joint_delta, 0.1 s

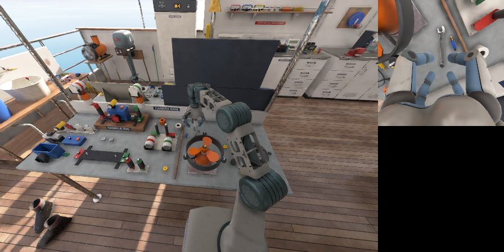R joints 17 -53 45 59 0 76 20, 625 241 139, 0 0 -100, 96 27 0, 49, tips 0 -34 157, 34 0 157, 0 34 158, -34 0 158. Torso joints 581. Base. Head 9 45. Camera 20 177 736, 70 11 -71, 16 -99 0

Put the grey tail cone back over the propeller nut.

R541476435513488557480501t500500500i500500500m500500499r499500499 B500500500
